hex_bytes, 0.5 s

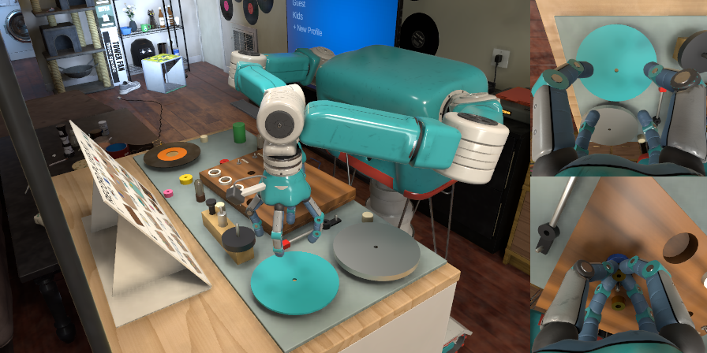R 21 517 838, 0 100 -1, -47 1 88, 7, tips 0 -10 122, 10 0 122, 0 11 122, -11 0 122. L 8 447 592, -1 100 0, -97 -1 24, 76, tips 0 45 123, 45 0 123, 0 -45 123, -45 0 123. Base. Camera 584, -3 49 87, 100 6 0

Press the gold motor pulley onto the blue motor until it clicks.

7FB7FB8AD800800800FFF8008008008008008008008008008008008007FC7FC7FC800800800651800800800800800800800800800800800800800800800
